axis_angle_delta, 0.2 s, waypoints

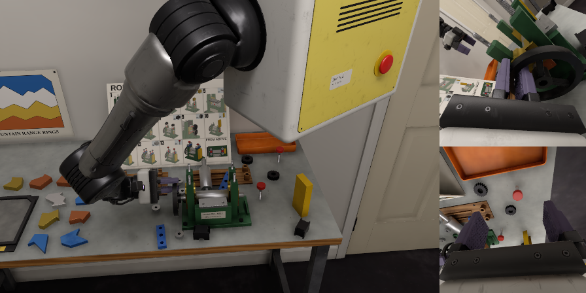R 369 -299 189, 0 0 -100, -52 -86 0, 86. L 336 138 109, -52 -85 0, -43 26 -86, 12. Base. Camera -422 521 830, 66 -48 -57, -59 -81 -1

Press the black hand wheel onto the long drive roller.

right position: 0.0 0.0 0.0
left position: -0.5 -0.8 0.0; gripper: 0.0
base: 0.0 0.0 0.0
